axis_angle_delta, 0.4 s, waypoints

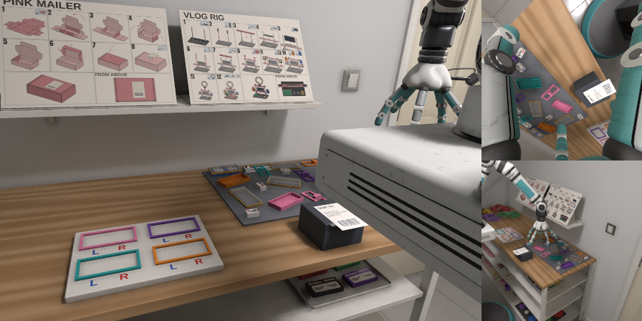R 419 -269 284, 0 0 -100, 0 100 0, 158, tips 0 -90 147, 113 -37 129, 53 73 147, -53 73 147, -113 -37 129. Base. Camera -149 446 453, 87 -36 -34, -37 -93 4

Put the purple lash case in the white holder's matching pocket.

position: 0.0 0.0 -10.3; thumb: 0.0 0.0 0.0; index: 0.0 0.0 0.0; little: 0.0 0.0 0.0
base: 0.0 0.0 0.0
